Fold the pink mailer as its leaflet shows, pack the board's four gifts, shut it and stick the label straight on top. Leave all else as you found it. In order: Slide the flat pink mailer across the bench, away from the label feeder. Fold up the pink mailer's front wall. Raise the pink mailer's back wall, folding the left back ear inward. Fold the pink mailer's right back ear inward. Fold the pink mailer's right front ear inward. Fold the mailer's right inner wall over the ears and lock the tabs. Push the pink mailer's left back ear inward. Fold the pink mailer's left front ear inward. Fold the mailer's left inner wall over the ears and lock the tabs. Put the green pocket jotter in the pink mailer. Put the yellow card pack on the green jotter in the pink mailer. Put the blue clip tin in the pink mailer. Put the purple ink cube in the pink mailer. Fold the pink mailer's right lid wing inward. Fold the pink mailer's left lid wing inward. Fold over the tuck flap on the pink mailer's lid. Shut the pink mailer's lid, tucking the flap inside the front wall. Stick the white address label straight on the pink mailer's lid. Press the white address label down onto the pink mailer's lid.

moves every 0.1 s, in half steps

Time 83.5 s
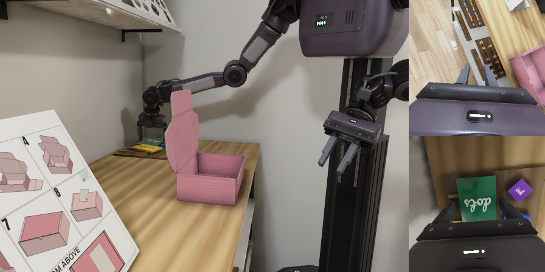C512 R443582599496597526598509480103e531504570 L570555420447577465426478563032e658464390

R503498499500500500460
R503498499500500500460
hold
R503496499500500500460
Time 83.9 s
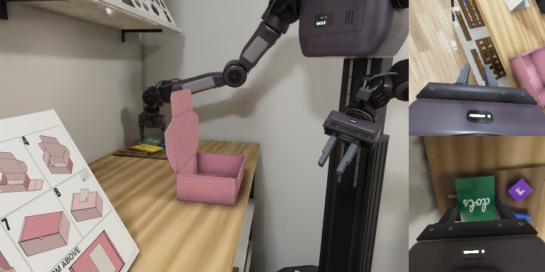C512 R443582599497597526598509480084e531504570 L570555420447577465426478563032e658464390

R503496499500500500490
R503496499500500500490
R503496499500500500490
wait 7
R504496497
hold
hold
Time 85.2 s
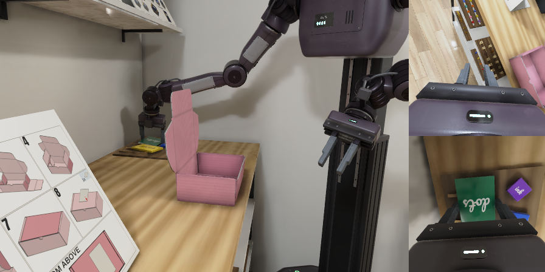C512 R443581599497597526598509480084e531504570 L570555420447577465426478563032e658464390

hold
R505450498499500493500
R511408492496498486500
R534414471497488489500
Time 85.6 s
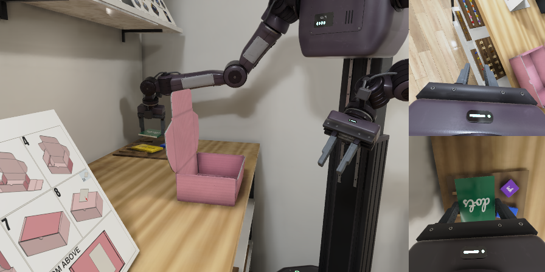C512 R444569597502597524598503482084e532504570 L570555420447577465426478563032e658464390

R563446448499478493500
R582470436500474496500
R586480431499474497500
R587488430501472498500
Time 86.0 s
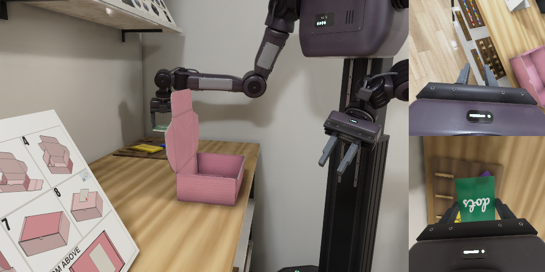C512 R461563583499597524600501501084e549514567 L570555420447577465426478563032e658464390

R587488430501472498500
R587488430499472497500
R586488429498470499500
R586490429500470500500e584504490
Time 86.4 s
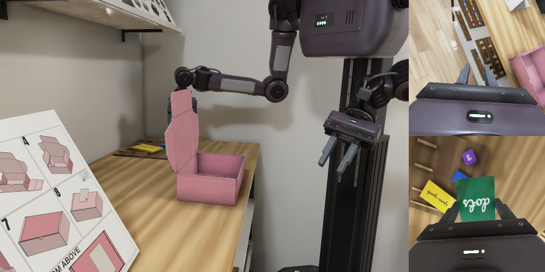C512 R479561568494597524597501524084e570518565 L570555420447577465426478563032e658464390

R587488430500472500500e581498495
R586488431498472499500e577490506
R586490431499472497500e571484517
R586490429501472498500e563480526
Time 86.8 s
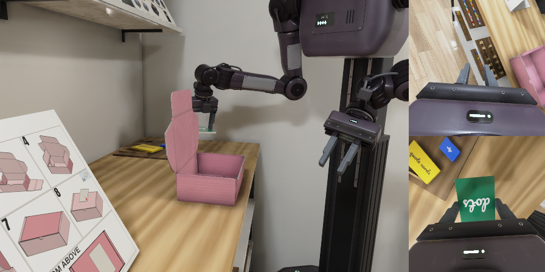C512 R498559552489597522590500544084e587516567 L570555420447577465426477563032e657464390

R586488429500470500500e556476536
R585488431498470499500e544472545
R585488431498472499500e526470551
R584490428498472499500
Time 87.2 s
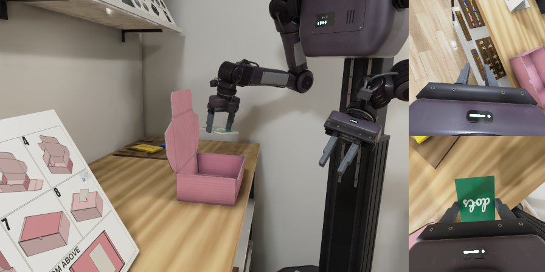C512 R516556537484597520578500562084e596509578 L570555420446577465426477563032e657464390

R577490424498470499500
R546494413499468497500
R512498401499468497500
R483500394498470499500
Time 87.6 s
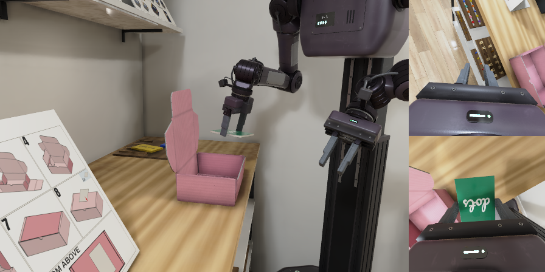C512 R523555517481597515562500579084e587510582 L570555420447577465426478563032e657464390

R467502395500470500500
R462502396500470500500
R464502397498470499500
R464502397497472501500
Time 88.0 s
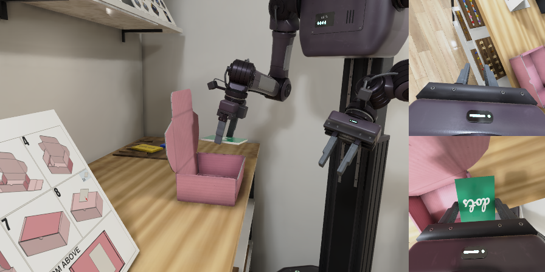C512 R515556494478597511543499590084e572518566 L570555420447577465426477563032e657464390

R463502399497472501500
R463504399498470499500
R464514404500470500500
R474548433499480502500
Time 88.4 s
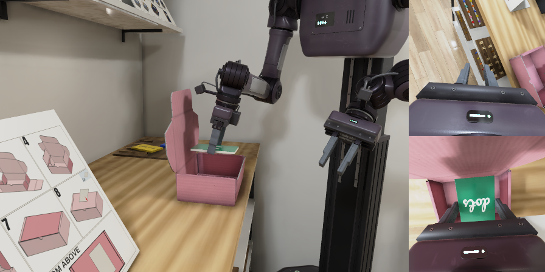C512 R507559472476597507522499597084e559518549 L570555420447577465426477563032e657464390

R486582464497490501500
R494602490
R499602502
R502570505
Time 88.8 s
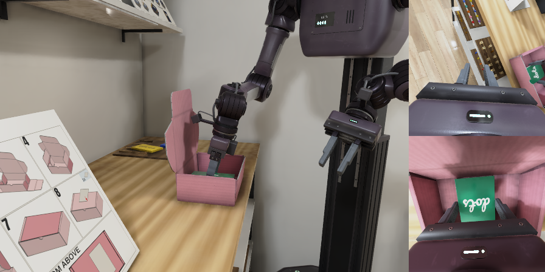C512 R505580469476597506520499598084e550516549 L570555420447577465426477563032e658464390

R502532505
R502514505
R502512505
hold
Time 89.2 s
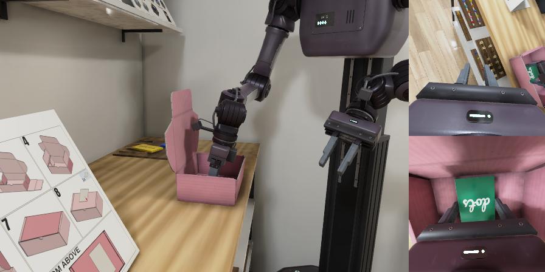C512 R505583469476597505520500598084e549516549 L570555420446577465426477563032e657464390

hold
R501500503
Re491498495
hold
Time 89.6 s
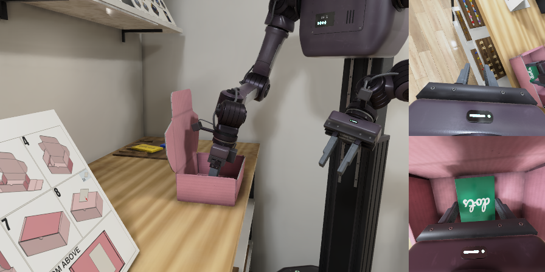C512 R505584469476597505520500598084e548516549 L570555420447577465426477563032e658464390

hold
hold
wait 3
R500500504
hold
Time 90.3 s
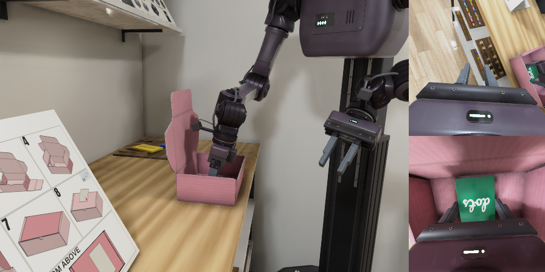C512 R505584469476597505520500598084e548516549 L570555420447577465426477563032e658464390

hold
hold
R501498503500500500514
hold
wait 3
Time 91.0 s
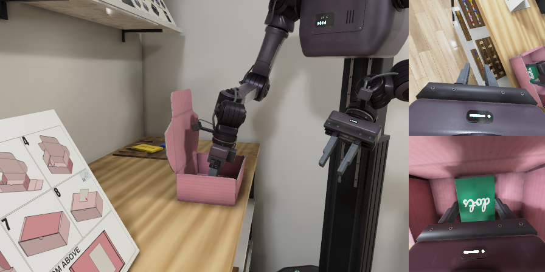C512 R505584469476597505520500598091e548516549 L570555420447577465426477563032e658464390

hold
hold
hold
R500476500
R500436500
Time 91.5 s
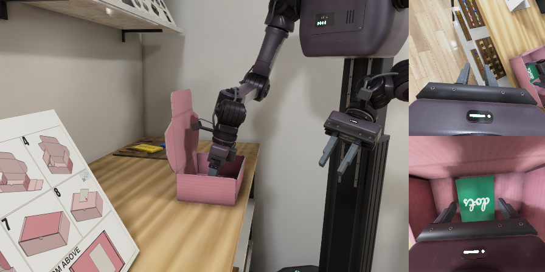C512 R505582469476597505520500598098e549516549 L570555420447577465426477563032e658464390

R502408501
R503400504
R508420527500502500496
R520456566500504500500
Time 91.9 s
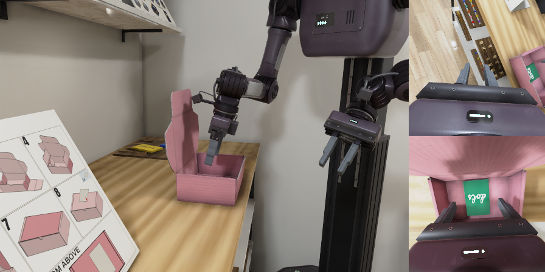C512 R506563471476597505520500598098e557518548 L570555420446577465426477563032e658464390

R530484594502506501500
R531490604502508501506
R531490604500508500500e564494566
R532490603500506500500
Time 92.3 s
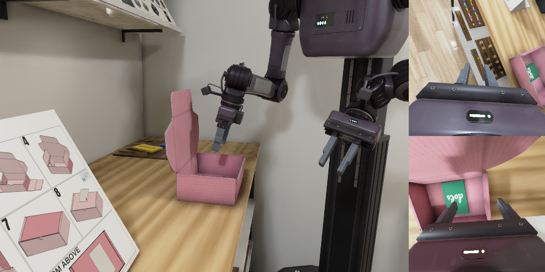C512 R512559492476597506525501597094e570518564 L570554420446577465426477563032e658464390

R531492600501506498500
R530492602503506499500
R530490602502508501500
R525490603500508500500
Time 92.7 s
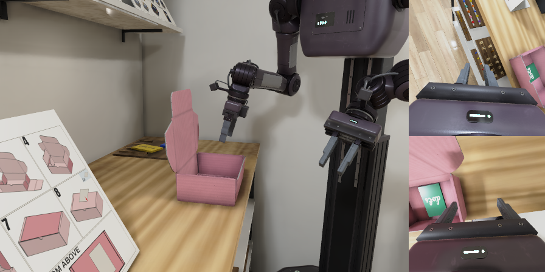C512 R519557514476597507530500595094e586512579 L570555420446577465426477563032e658464390

R501494597500508500500
R467498584500508500500
R434504569502508501500
R416508556503508499500
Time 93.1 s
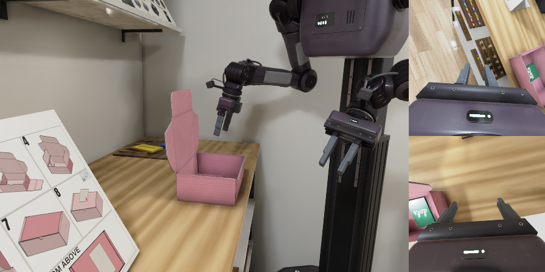C512 R513557533477597508535500594094e600509575 L571555420446577465426477563032e657464390

R406508548500506500500
R404508545500506500500
R404508545502508501500
R404508545501508503500
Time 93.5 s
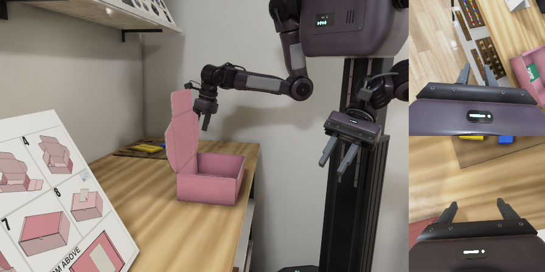C512 R493559543478597510540500592094e589517560 L570555420447577465426477563032e658464390

R404508545499506502500
R404506545500506500500
R404506545502508501500
R404506545501508503500
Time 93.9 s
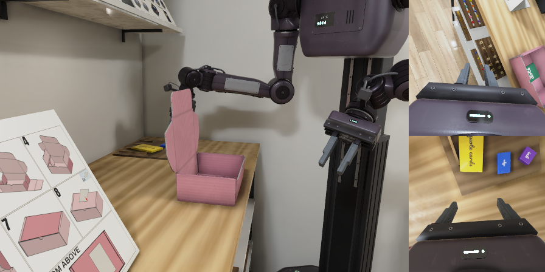C512 R472562553479597511545500589094e571519557 L570555420447577465426477563032e658464390

R404504545501506503500
R402504544500506500500
R402504544500506500500e399472526
R402504544501506503500
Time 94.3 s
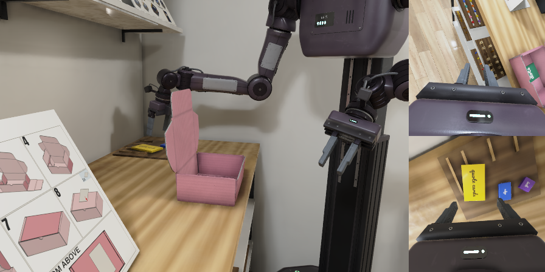C512 R451564562480597512549500587094e550515561 L570555420447577465426478563032e658464390

R426502534501506503500
R465498517
hold
hold
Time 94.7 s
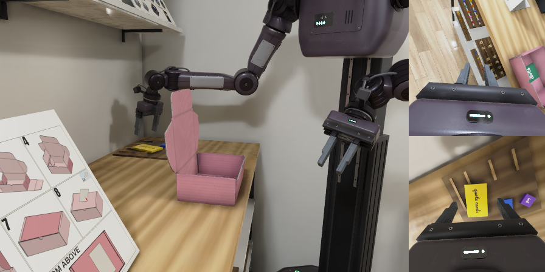C512 R441565567479597512551500586094e541511564 L570555420447577465426478563032e658464390

hold
hold
hold
R501498498
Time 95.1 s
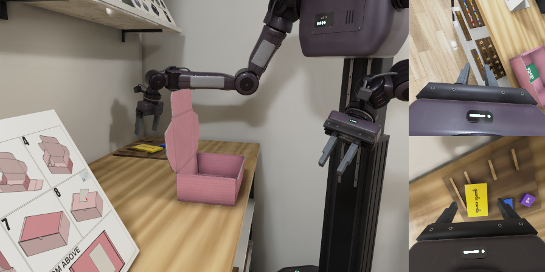C512 R441564567479597513551500586094e541511564 L570555420447577465426478563032e658464390

hold
hold
hold
R505522496500502500500
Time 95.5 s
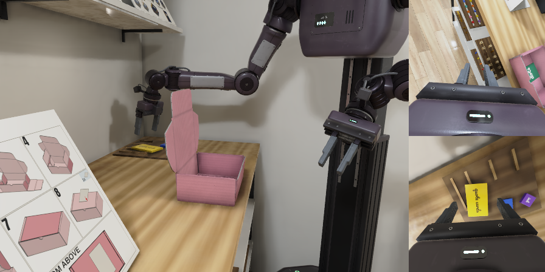C512 R441565566479597513552500586094e541511564 L570555420447577465426478563032e658464390

R507548492500504500500
R506560494
R504556497
R503544499
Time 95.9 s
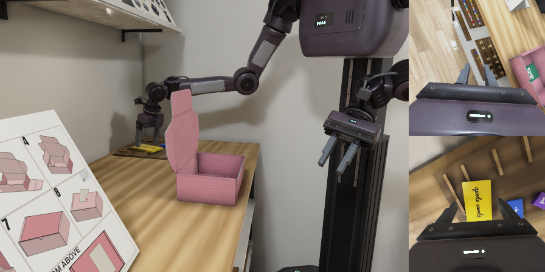C512 R442578565480597513553500585094e541511566 L570555420447577465426478563032e658464390

R503530499
R502512501
hold
hold
R503498499500500500460
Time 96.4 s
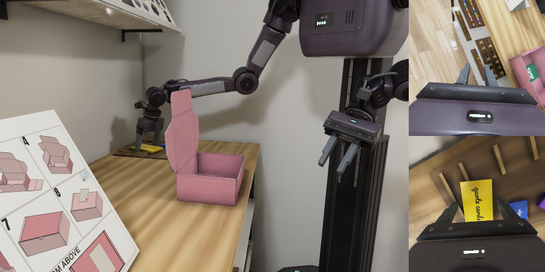C512 R442580565479597513553500585094e541510566 L570555420447577465426478563032e658464390

R503498499500500500460
R503498499500500500460
R503498499500500500460
R503498499500500500460
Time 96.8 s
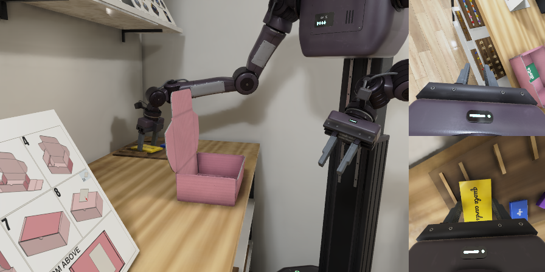C512 R442581565480597513553500585069e541510566 L570555420447577465426478563032e658464390

R502498501500500500490
R502498501499500502490
R502498501499500502490
R503498499500500500500
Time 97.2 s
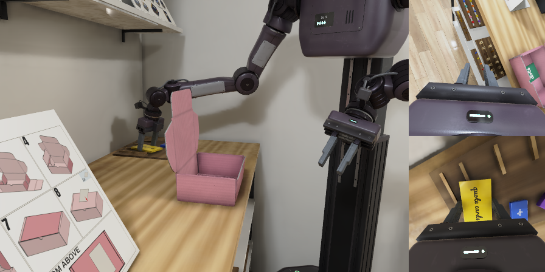C512 R442581565479597513553500585069e541511566 L570555420447577465426478563032e658464390

hold
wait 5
R503498502
hold
hold
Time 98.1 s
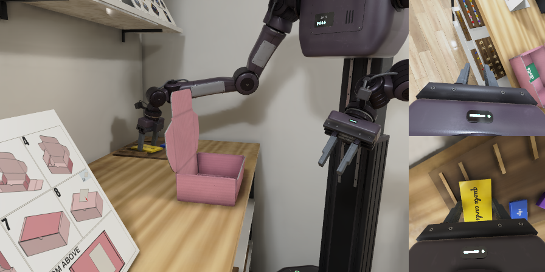C512 R442581565479597513553500585069e541511566 L570555420447577465426478563032e658464390

hold
R504450497
R512408495
R541412484500498500500
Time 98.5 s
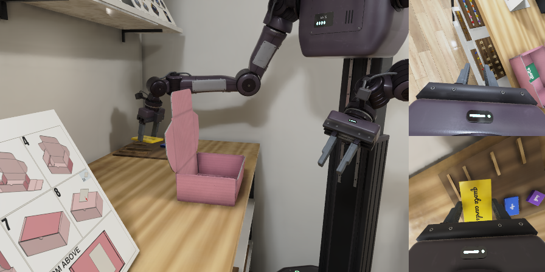C512 R443569565479597513553500585069e543512565 L570555420447577465426478563032e658464390

R573442468500494500500
R591466459501492498500
R601480455501492498500
R603488455500494500500
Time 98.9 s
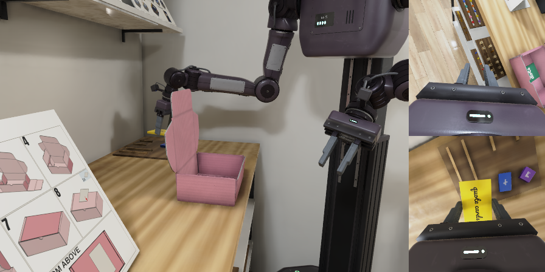C512 R463562555478597512548500588069e560518560 L570555420447577465426478563032e658464390

R603490455500494500500
R603490455499492497500
R604490453499492497500
R604490453500492500500e584488510
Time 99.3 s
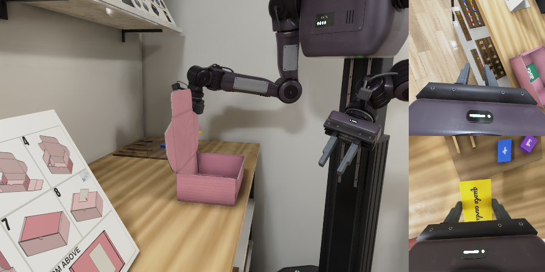C512 R485560545478597511543500590069e580519559 L570555420447577465426478563032e658464390

R603488455500492500500e579482523
R602488456498492499500
R603490455498494499500
R602490454500494500500
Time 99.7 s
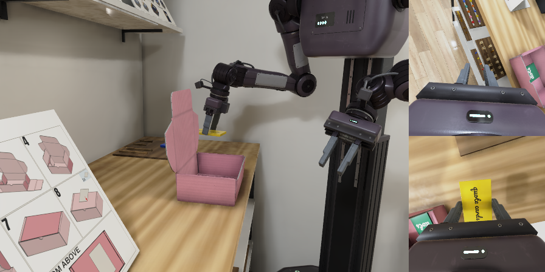C512 R507557535477597510538500592069e596513569 L570555420446577465426477563032e657464390

R596492451499492497500
R574494434499490497500
R543496414498492499500
R506498403498492499500e432534471
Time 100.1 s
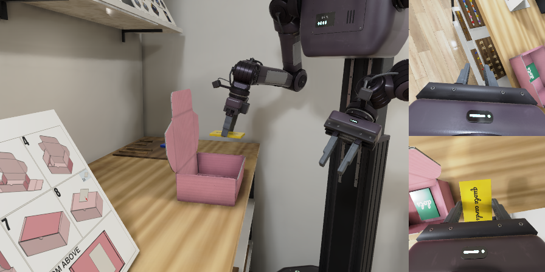C512 R520556520476597508532500595069e592508583 L571555420446577465426477563032e658464390

R481500395498492499500e431546431
R471500392500492500500
R470500394500492500500
R468500397498492499500
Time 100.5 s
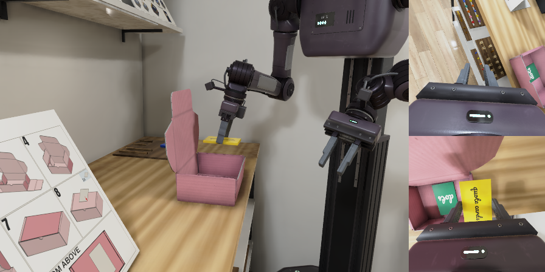C512 R514556496477597507527499596069e575517567 L570555420447577465426477563032e657464390

R468500397498492499500
R468500397499492502500
R471506401499492502500
R477538423
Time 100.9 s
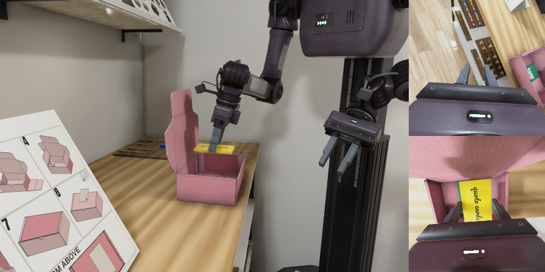C512 R507558473476597506521499598069e560519550 L570555420447577465426477563032e657464390

R486572451498496499500
R493596480
R498600499
R501570507
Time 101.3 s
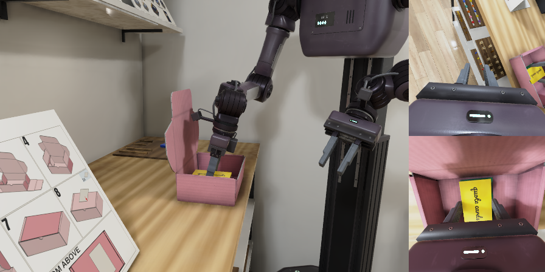C512 R505578469476597506520498598069e550516548 L570555420447577465426477563032e658464390

R502534505497500501500
R503516504
R503512504
hold
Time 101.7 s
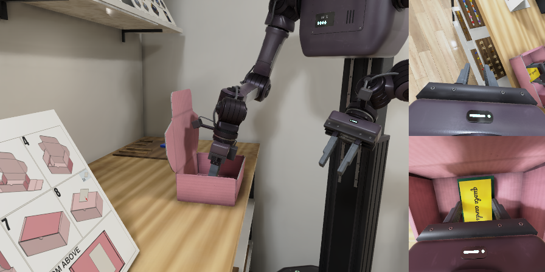C512 R506582469476597505520500598069e549516549 L570555420446577465426477563032e658464390

hold
hold
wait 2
R500500504
hold
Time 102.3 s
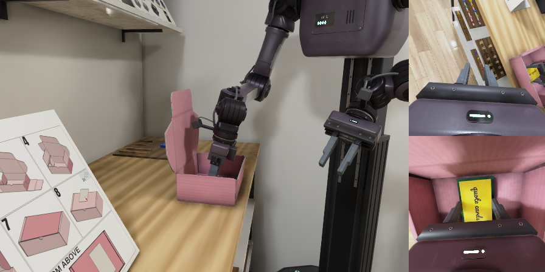C512 R505582469476597505520500598069e549516550 L570555420447577465426477563032e658464390

hold
hold
R499500502500500500514
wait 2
R501498503
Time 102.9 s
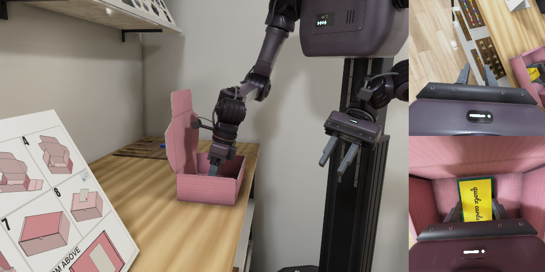C512 R505582469476597505520500598074e549516549 L570555420446577465426477563032e658464390

hold
hold
R501494503
R501460503
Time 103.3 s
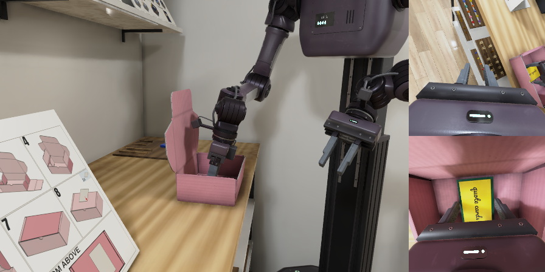C512 R505581469476597505520499598083e549516550 L570555420447577465426477563032e658464390

R502424501
R502408501
R504414509500504500500
R515442547500516500500e541510509
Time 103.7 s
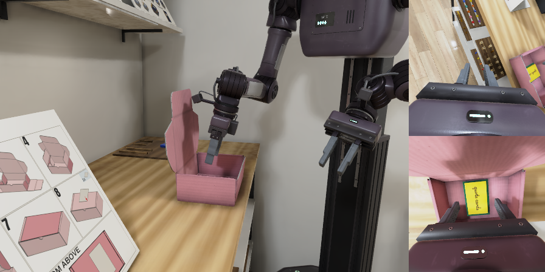C512 R506562471476597505522500597083e555518548 L570555420447577465426477563032e658464390

R528474589500530500500
R533490608500538500500
R533490613500540500500
R534490611502540501500
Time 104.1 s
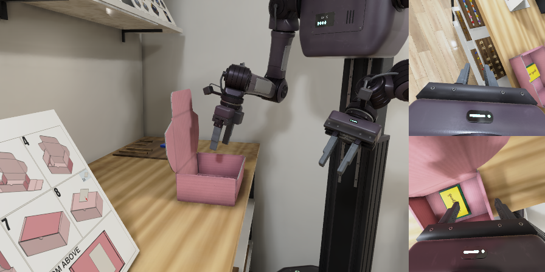C512 R513559494478597511549501587083e568518562 L570554420446577465426477563032e658464390

R533490608503540499500
R532492607501540498500
R532492607500540500500e569474557
R526492609502540501500
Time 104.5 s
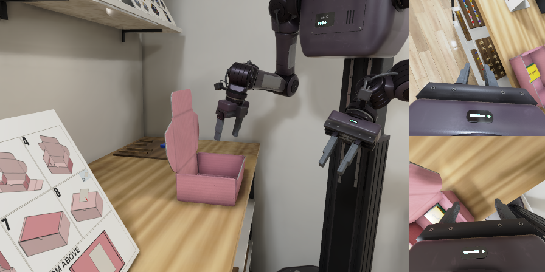C512 R520557517483597517572501569083e582514576 L570555420446577465426477563032e658464390

R513492608502542501500
R481500599500542500500
R450508589501542498500
R432512581501540498500
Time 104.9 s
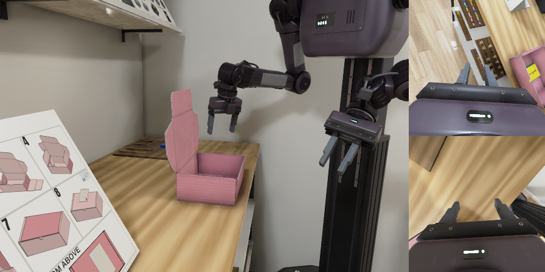C512 R514558538490597522591500542083e594511577 L571555420446577465426477563032e658464390

R422512573502538501500
R419512571502538501500
R418512573500538500500
R421514572499536502500
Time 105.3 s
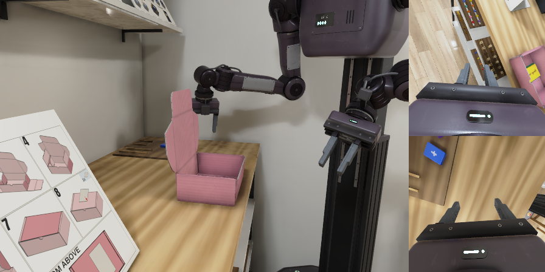C512 R496561554497597524599499514083e586516568 L570555420447577465426477563032e658464390

R421512572501536503500
R419512571502538501500
R417512570500538500500
R417510570499536502500
